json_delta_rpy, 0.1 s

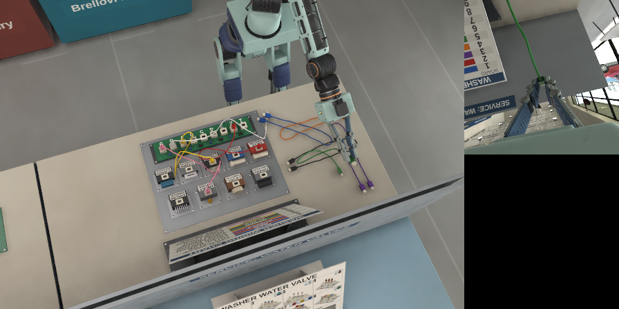R 710 0 366, 86 8 -50, -9 100 1, 15. Base. Camera 1022 -540 1550, -33 15 -93, 34 94 3

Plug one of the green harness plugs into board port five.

{"arm": {"position": {"x": 6.0, "y": -0.8, "z": 28.3}, "rotation": {"roll": 0.3, "pitch": -2.5, "yaw": -0.7}, "grip": 0.00}}
